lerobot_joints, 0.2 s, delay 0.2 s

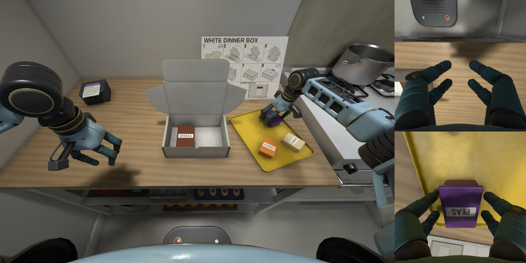R joints 73 47 -75 63 79 -79 -95, 601 -354 874, 13 4 -99, -34 94 0, 75, tips 18 -45 131, 19 46 131, -19 46 131, -19 -46 131. L joints 80 80 -65 139 100 -101 -30, 323 258 1011, 0 0 -100, 0 100 0, 28, tips 19 22 131, 19 -22 131, -19 -22 131, -19 22 131. Torso joints 680. Base. Head 0 52. Camera 129 0 1373, 61 0 -79, 0 -100 0
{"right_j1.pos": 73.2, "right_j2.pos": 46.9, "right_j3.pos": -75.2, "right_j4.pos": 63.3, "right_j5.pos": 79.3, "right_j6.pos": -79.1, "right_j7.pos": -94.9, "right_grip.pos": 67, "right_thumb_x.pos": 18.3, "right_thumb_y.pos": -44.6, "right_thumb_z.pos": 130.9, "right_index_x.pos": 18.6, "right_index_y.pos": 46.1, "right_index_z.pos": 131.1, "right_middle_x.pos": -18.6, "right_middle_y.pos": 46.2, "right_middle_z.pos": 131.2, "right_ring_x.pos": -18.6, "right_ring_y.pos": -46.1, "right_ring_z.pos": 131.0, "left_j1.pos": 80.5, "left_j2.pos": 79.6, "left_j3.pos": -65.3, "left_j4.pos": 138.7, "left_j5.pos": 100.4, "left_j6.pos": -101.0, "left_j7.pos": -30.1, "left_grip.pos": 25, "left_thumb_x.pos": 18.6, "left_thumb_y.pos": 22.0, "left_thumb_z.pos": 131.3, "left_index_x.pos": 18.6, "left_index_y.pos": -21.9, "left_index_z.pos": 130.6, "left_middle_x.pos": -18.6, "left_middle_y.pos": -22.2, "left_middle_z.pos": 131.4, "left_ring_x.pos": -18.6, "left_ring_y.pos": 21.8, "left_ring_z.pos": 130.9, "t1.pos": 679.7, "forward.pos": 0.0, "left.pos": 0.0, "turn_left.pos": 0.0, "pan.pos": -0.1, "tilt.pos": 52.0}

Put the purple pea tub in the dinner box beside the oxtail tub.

{"right_j1.pos": 72.7, "right_j2.pos": 46.5, "right_j3.pos": -75.3, "right_j4.pos": 62.8, "right_j5.pos": 79.1, "right_j6.pos": -78.4, "right_j7.pos": -95.0, "right_grip.pos": 33, "right_thumb_x.pos": 18.3, "right_thumb_y.pos": -27.7, "right_thumb_z.pos": 130.9, "right_index_x.pos": 18.6, "right_index_y.pos": 24.8, "right_index_z.pos": 131.2, "right_middle_x.pos": -18.6, "right_middle_y.pos": 24.9, "right_middle_z.pos": 131.3, "right_ring_x.pos": -18.6, "right_ring_y.pos": -24.9, "right_ring_z.pos": 131.0, "left_j1.pos": 80.5, "left_j2.pos": 79.6, "left_j3.pos": -65.3, "left_j4.pos": 138.7, "left_j5.pos": 100.4, "left_j6.pos": -101.1, "left_j7.pos": -30.1, "left_grip.pos": 25, "left_thumb_x.pos": 18.6, "left_thumb_y.pos": 22.0, "left_thumb_z.pos": 131.4, "left_index_x.pos": 18.6, "left_index_y.pos": -22.4, "left_index_z.pos": 130.6, "left_middle_x.pos": -18.6, "left_middle_y.pos": -22.1, "left_middle_z.pos": 131.4, "left_ring_x.pos": -18.6, "left_ring_y.pos": 21.9, "left_ring_z.pos": 130.9, "t1.pos": 679.7, "forward.pos": 0.0, "left.pos": 0.0, "turn_left.pos": 0.0, "pan.pos": -0.2, "tilt.pos": 52.0}
